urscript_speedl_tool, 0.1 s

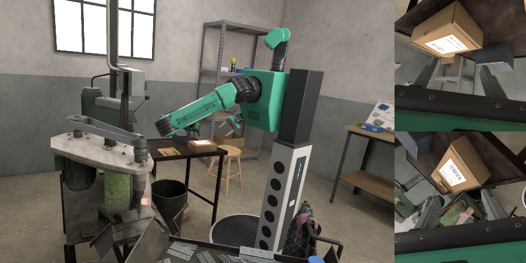R 248 495 1824, -73 65 -21, 68 72 -15, 72. L 19 495 1685, 20 70 68, -96 0 28, 71. Base. Camera 836, 3 27 96, 100 -9 0

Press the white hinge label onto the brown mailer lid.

speedl(in_tool([0.000, 0.000, 0.000, 0.00, 0.00, 0.00]), a=5) # right
rq_move(89) # right
speedl(in_tool([0.000, 0.003, -0.013, 0.00, 0.00, 0.00]), a=5) # left
rq_move(90) # left
set_base([0.000, 0.000, 0.00])
